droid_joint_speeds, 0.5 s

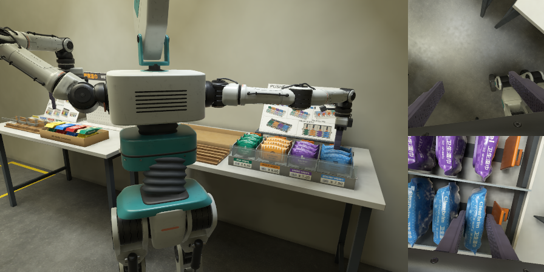R joints 92 119 -94 45 -89 88 -119, -16 -815 103, 0 0 -100, 71 -70 0, 40. L joints -22 126 35 107 124 -88 34, 396 331 292, 0 0 -100, 0 -100 0, 128. Torso joints 354. Base. Camera -926 147 531, 90 -31 -30, -32 -95 2

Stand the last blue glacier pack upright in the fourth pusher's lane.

[0.01, 0.02, -0.02, 0.04, 0.00, -0.03, 0.00, 0.64, 0.00, 0.00, 0.00, 0.00, 0.00, 0.00, 0.00, 0.00, 0.000, 0.000, 0.000, 0.000]
